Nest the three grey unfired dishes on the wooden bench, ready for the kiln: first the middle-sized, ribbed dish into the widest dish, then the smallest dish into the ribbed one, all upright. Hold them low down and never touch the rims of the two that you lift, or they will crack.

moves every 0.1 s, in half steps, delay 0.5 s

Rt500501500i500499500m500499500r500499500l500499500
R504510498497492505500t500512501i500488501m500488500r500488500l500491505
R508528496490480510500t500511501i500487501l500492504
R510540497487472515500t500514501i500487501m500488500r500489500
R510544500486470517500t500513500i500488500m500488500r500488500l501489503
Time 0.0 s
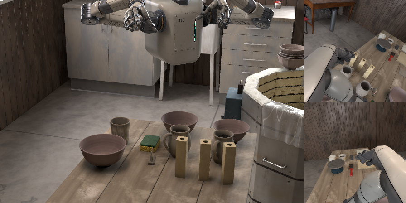C521 R494601698547563438445466424096t515488623i521606624m504606625r487607622l472604602e431605780 L558602739437558449436498577096t515512623i521394624m504394625r487393622l472396602e626612801

R510544500487470515500t500512500i500489500m500488500r500488500l500487502
R510546503487470515500t500512500i500490500m500488500r500488500l500488501
R513552506487472515500t500502500i500501500m500499500r500494500l500496499
R515562513487470518500t500509499i500496499m500498499r500495500l500499499
R514564518488470516500t500503500i500496500m500495500r500496500l500499500
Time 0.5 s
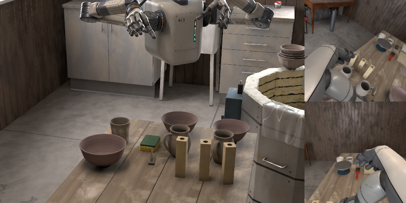C521 R497609698552563442464455419071t515504625i521588626m504591625r488591622l473591608e429605789 L558602739437558449436498577096t515512623i521394624m504394625r487393622l472396602e626612801

R513564524487470515500t500503500i500495500m500495500
R512564528487470515500m500496500
R514566532488470516500t501510499i500495500
R513568536488470516500t500501500i500499500
R513568541488470516500t500499500
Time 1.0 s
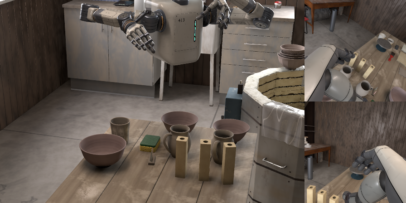C521 R500622700557564449492442419051t515516624i521580625m504582625r488579622l473581609e428607794 L559602739437558449436498577096t515512623i521394624m504394625r487393622l472396602e626612801

R509574546487470518500i500502500
R505580548487470518500
R505578545488470516500
R501572540488470516500
R498568538488470516500
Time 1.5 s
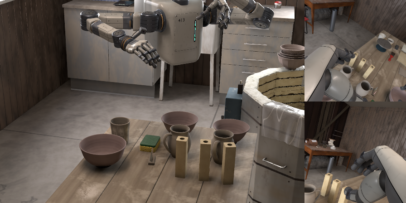C521 R504640709561566457523433429040t515521624i521575626m504577625r488577622l473579609e427617798 L559602739437558449436498577096t515512623i521394624m504394625r487393622l472396602e626612801

R497566535488472516500
R496566534490472515500
R494564533490472515500e501512488
R495546524492480511500e501510491
R499520509e501506496
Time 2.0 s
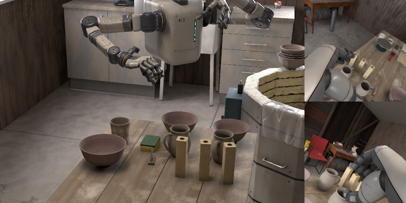C521 R505662723561572466553431451044t515518624i521576626m504577625r488577622l473579609e428625802 L559602739437558449436498577096t515512623i521394624m504394625r487393622l472396602e626612801

hold
R500500500
hold
R507508507500500503500
R519524518503500507500
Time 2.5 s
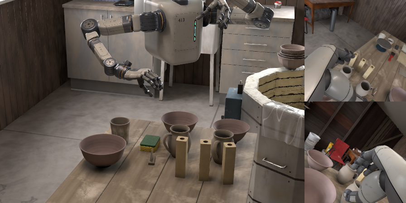C521 R504675730560575472568434468044t515518624i521576626m504577625r488577622l473579609e428628801 L558602739437558449436498577096t515512623i521394624m504394625r487393622l472396602e626612801

R531540529506500509500
R539550535506500512500
R532544530505498511500
R519532518503498507500
R510522510e500498483
R507520507502500501500e498482469
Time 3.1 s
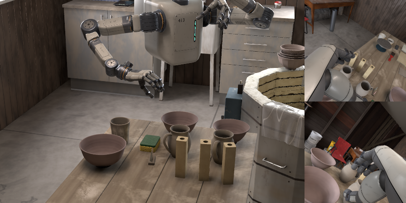C521 R505678732558577473570436468044t515518624i521576626m504577625r488577622l473579609e428628800 L558602739437558449436498577096t515512623i521394624m504394625r487393622l472396602e626612801

R507520507e498468452
R507522507500500503500e501460437
R505528503500500503500e510466424
R501532498e515474424
R498524496499502502500e513488450
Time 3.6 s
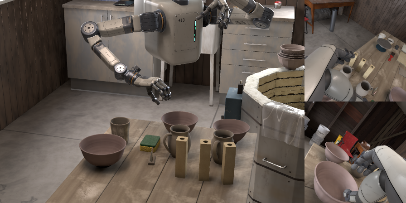C521 R512689738552582476574442466044t515518624i521576626m504577625r488577622l473579609e428629794 L558602739437558449436498577096t515512623i521394624m504394625r487393622l472396602e626612801

hold
hold
hold
R500514500
R499528502
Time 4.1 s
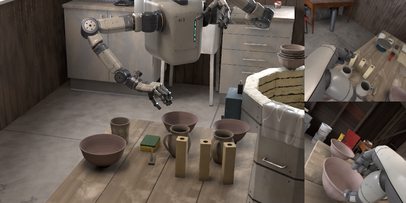C521 R514696740551583478575444465044t515518624i521576626m504577625r488577622l473579609e431621777 L559602739437558449436498577096t515512623i521394624m504394625r487393622l472396602e626612801

R499532502
R497526500
R497514500
R500504500
hold
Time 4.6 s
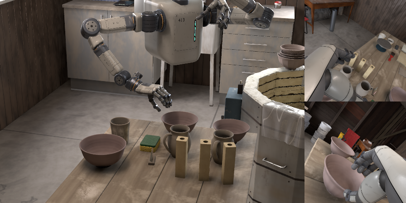C521 R513699740551583477575444465044t515518624i521576626m504577625r488577622l473579609e433621771 L558602740437558449436498577096t515512623i521394624m504394625r487393622l472396602e626612801

hold
R508516496497500500500
R517530490
R522538486e541526446
R522540486e537532458
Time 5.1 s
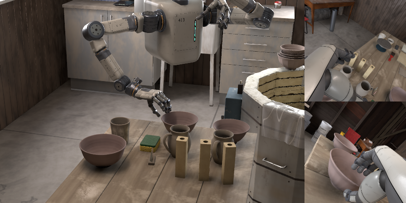C521 R513703740551583477575444465044t515518624i521576626m504577625r488577622l473579609e435621766 L559602739437558449436498577096t515512623i521394624m504394625r487393622l472396602e626612801

R520536490e532532469
R516526492e520522482
R509514494
hold
hold
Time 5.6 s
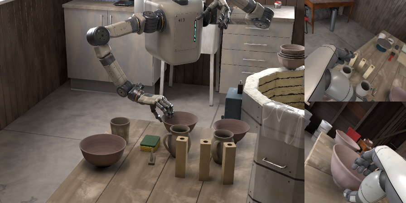C521 R517710738551583476575444465044t515518624i521576626m504577625r488577622l473579609e441625757 L559602739437558449436498577096t515512623i521394624m504394625r487393622l472396602e626612801

Rt501507500i500494500m500493500l501502500
Rt501513501i501494501m499494502l502503500
Rt501513501i501488498m500488496
Rt501514500i501488497m500488496l501503500
Rt501513499i500488497m501488496l500503500
Ri499488496m501489495l500503500
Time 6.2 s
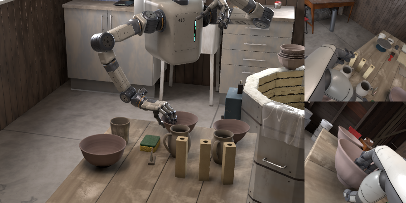C521 R519715736551583476575444465044t515518624i521576626m504577625r488577622l473579609e446630752 L558602739437558449436498577096t515512623i521394624m504394625r487393622l472396602e626612801

Rt501512497i499489495m501489494l500504500
Rt501514495i499489495m500490494l500504499
Rt500514495i499489495m500491494l499506499
Rt499515495i499489495m500490493l499507498
Rt498516494l499506498
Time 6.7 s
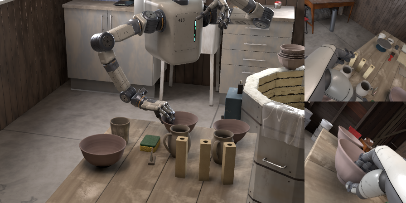C521 R519715736550583476575444465011t517535625i522561623m504561622r488577622l474584610e446630752 L559602739437558449436498577096t515512623i521394624m504394625r487393622l472396602e626612801

Rt498517494l499505498
Rt497518493i499491495
Rt496520493e495504507
Re487504515
Re484504518
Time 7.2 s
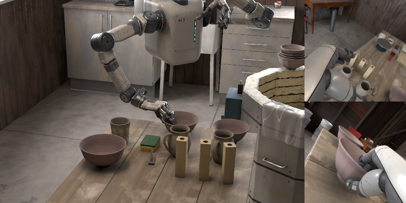C521 R519715736550583476575444465000t517538625i521553620m506550616r488577622l473592608e446630752 L559602739437558449436498577096t515512623i521394624m504394625r487393622l472396602e626612801

hold
Re491506513
hold
Re491504513
hold
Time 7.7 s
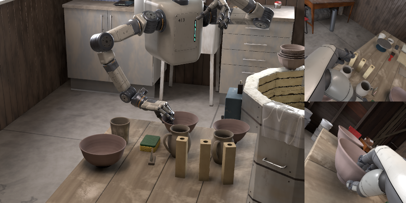C521 R519715736550583476575444465000t516537625i521552620m507550616r488577622l472595607e444631755 L559602739437558449436498577096t515512623i521394624m504394625r487393622l472396602e626612801

Re494508513
hold
Re492508514
hold
Re494506513
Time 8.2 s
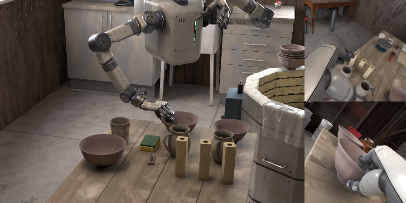C521 R519715736550583476575444465000t516537625i521552620m507550616r488577622l472595607e442632758 L558602739437558449436498577096t515512623i521394624m504394625r487393622l472396602e626612801

hold
Re494506513
hold
Re492506514
Re493510517
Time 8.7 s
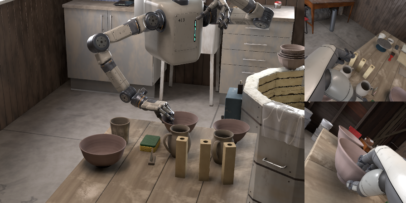C521 R519715736550583476575444465000t516537625i521552620m507550616r488577622l472595607e440633761 L558602739437558449436498577096t515512623i521394624m504394625r487393622l472396602e626612801

hold
R500482500500500500500e494488505
R500462500503502500500
R500438500503504500500
R500416497502506501500
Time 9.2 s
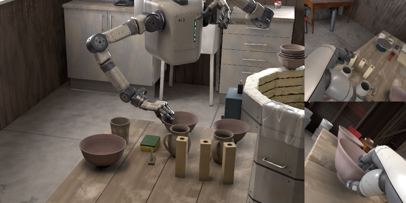C521 R519715736550583476576444465000t516537625i521552620m507550616r488577622l472595607e439635765 L559602739437558449436498577096t515512623i521394624m504394625r487393622l472396602e626612801

R494404491502506501500
R484404484503508502500
R471416475508514503500
R459432464511520505500
R450452452514524508500
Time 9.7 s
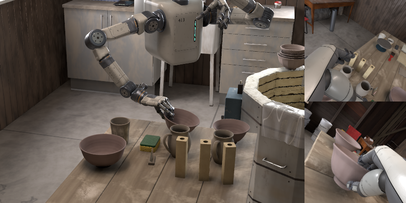C521 R519705736549584477575446463001t514535626i521552620m507551616r488577622l472595607e437622763 L558602739437558449436498577096t515512623i521394624m504394625r487393622l472396602e626612801

R443468445516526509500
R435480439516528509500e540442496
R429486435517528510500e550448484
R427490433517528510500e537462489
R429490435516528512500e525476496
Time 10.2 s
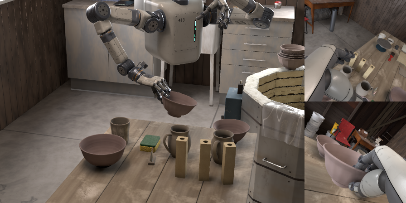C521 R512684730542588478572453449000t510536625i521550619m508552617r488577622l472595607e445592761 L559602739437558449436498577096t515512623i521394624m504394625r487393622l472396602e626612801

R427488433516530512500e523482495
R427488431517530510500e526488487
R427490431516528509500e531494478
R427492433516528509500e539500469
R429496435517528510500e537510465
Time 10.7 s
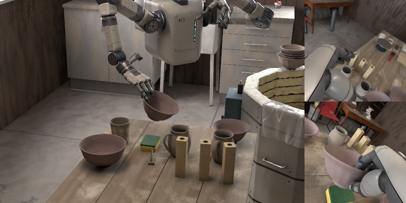C521 R493680713527595485559471425000t510536625i521550619m508552617r488577622l472595607e454580759 L559602739437558449436498577096t515512623i521394624m504394625r487393622l472396602e626612801

R430500433515528510500e533522460
R430506436513526509500e531534456
R437508440511520508500e521542461
R449508451508516506500e505540472
R463508466505512503500e496532485
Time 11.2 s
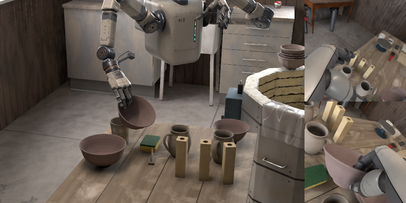C521 R472679694514599496539490409000t510536625i521550619m508552616r488577622l472595607e464579752 L558602739437558449436498577096t515512623i521394624m504394625r487393622l472396602e626612801

R478504482502508501500
hold
hold
R500496500
Rt502508497r500507500l500504498
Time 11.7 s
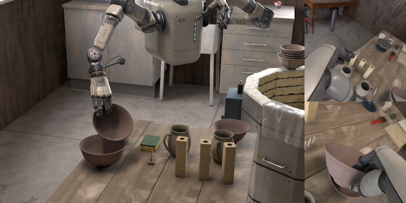C521 R455681679506600506522505403000t510536625i521550619m508552616r488577622l472595607e469590742 L558602739437558449436498577096t515512623i521394624m504394625r487393622l472396602e626612801

Rt503509497r500512500l499509495
Rr500511500l498507496
Rt505514496i499494496r500508500l497508496
Rt506518495l496509494
Rt507522494l497508495
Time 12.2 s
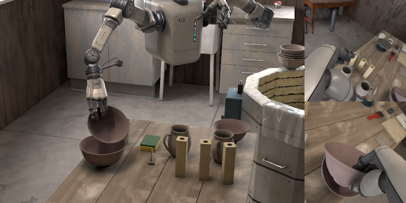C521 R454682678506600507520505402000t510536625i521550619m508552616r488577622l472595607e468590742 L559602739437558449436498577096t515512623i521394624m504394625r487393622l472396602e626612801

Rt507522494
Rt508522494
Rt508522494l499503497
hold
hold
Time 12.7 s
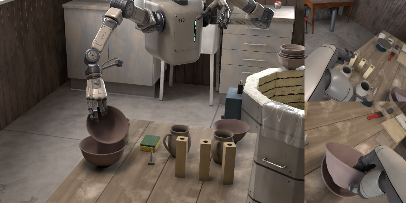C521 R454682678506600506519505402000t511534625i520548618m507550616r487591622l469609600e468590742 L558602739437558449436498577096t515512623i521394624m504394625r487393622l472396602e626612801

R493514500494502501500
R485534497492504501500
R481550496491506499500
R482556494491506499500
R488552496
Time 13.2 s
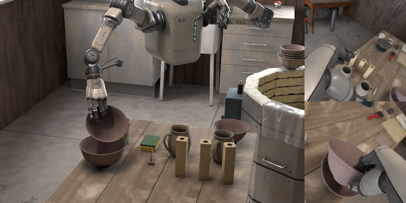C521 R454682678506600506519505402000t512536626i520549618m507550616r487591622l468611598e468590742 L558602739437558449436498577096t515512623i521394624m504394625r487393622l472396602e626612801

R494546501497502500500
R497532505
R496518509
R498508506
hold
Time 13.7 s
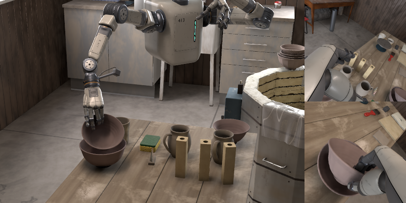C521 R450694677506600500516499401000t512536626i520549618m507550616r487591622l468611598e460600743 L558602739437558449436498577096t515512623i521394624m504394625r487393622l472396602e626612801

R500498500
hold
Rt501490501i500510504m503509505l500503498
Rt501485500i499509503m503510505
Rt499477501i498510503m503510505l500502499
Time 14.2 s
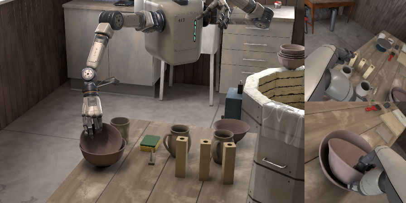C521 R449701678506600500515499401000t512536626i520549618m507551616r487591622l468611598e457604743 L558602739437558449436498577096t515512623i521394624m504394625r487393622l472396602e626612801

Rt495469499i499511503m501509504
Rt495469497i500506503m498502503
R500502500t496471493i501502502m497498502
Rt497473490m497496501l500501499
Rt498478491i501500502m497497501
